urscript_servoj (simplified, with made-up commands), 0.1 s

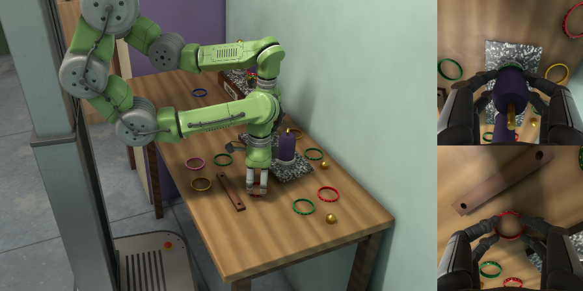R joints 4 -28 49 77 139 121 65, 403 -222 820, 0 0 -100, 35 94 0, 35, tips 19 -25 145, 18 26 146, -18 26 145, -18 -28 145. L joints -27 2 44 56 136 126 1, 487 -13 871, 0 0 -100, 95 31 0, 37, tips 19 26 145, 18 -27 146, -18 -24 145, -18 26 146. Torso joints 773. Base. Camera 108 -1111 1617, 17 80 -58, 98 -22 -2
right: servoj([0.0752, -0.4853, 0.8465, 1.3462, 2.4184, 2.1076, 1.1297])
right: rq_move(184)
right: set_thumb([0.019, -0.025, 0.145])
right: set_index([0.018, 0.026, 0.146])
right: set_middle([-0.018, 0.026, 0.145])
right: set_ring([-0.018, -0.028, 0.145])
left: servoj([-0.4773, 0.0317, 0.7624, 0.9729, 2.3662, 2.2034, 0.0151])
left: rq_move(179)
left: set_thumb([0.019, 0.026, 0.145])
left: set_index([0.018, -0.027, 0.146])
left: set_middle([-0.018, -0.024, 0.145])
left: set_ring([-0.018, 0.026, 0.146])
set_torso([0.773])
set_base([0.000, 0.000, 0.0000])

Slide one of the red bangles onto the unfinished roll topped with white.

right: servoj([0.0762, -0.4829, 0.8405, 1.3425, 2.4229, 2.1010, 1.1324])
right: rq_move(214)
right: set_thumb([0.019, -0.016, 0.143])
right: set_index([0.018, 0.008, 0.140])
right: set_middle([-0.018, 0.008, 0.140])
right: set_ring([-0.018, -0.009, 0.140])
left: servoj([-0.4772, 0.0335, 0.7613, 0.9710, 2.3669, 2.2037, 0.0150])
left: rq_move(210)
left: set_thumb([0.018, 0.018, 0.143])
left: set_index([0.018, -0.012, 0.141])
left: set_middle([-0.018, -0.012, 0.142])
left: set_ring([-0.018, 0.012, 0.141])
set_base([0.000, 0.000, 0.0002])
